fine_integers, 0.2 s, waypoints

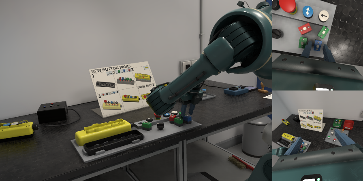R 428 -273 435, 82 35 -44, 39 -92 -1, 110. L 416 27 62, 30 -5 -95, -16 -99 0, 38. Base. Camera -307 857 459, 78 -58 -24, -60 -79 -7
42800,-27336,43454,-24511,-4918,-15193,11000,41580,2725,6164,30677,-2493,4743,3838,0,0,0

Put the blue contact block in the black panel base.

42798,-27350,43457,-24510,-4916,-15196,11000,41554,2718,4271,30661,-2492,4756,3838,-17,22,1
